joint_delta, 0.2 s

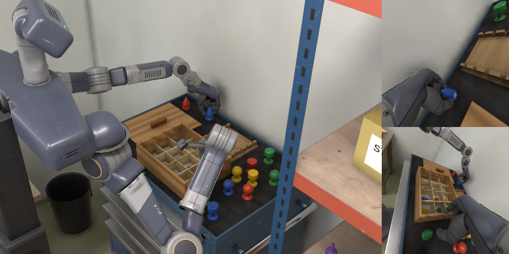R joints 72 52 -63 112 82 -92 -26, 406 -218 128, -3 7 -100, 57 82 4, 26, tips 15 18 125, 15 76 126, 6 44 74, -10 41 66, -21 39 60. L joints 13 70 -63 36 66 -51 -14, 725 104 33, 2 -1 -100, -87 50 -2, 15, tips 15 -26 124, 15 -68 126, 6 -43 74, -10 -40 66, -21 -39 59. Torso joints 686. Base. Camera -350 -1043 1090, 53 62 -58, 76 -65 0

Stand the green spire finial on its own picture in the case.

R500500500500500500500499t500501499i500495499m501500500r500499499l500501499 L500500500500500500500485t500492498i501508498m500500497r500500497l501500497 B500500500
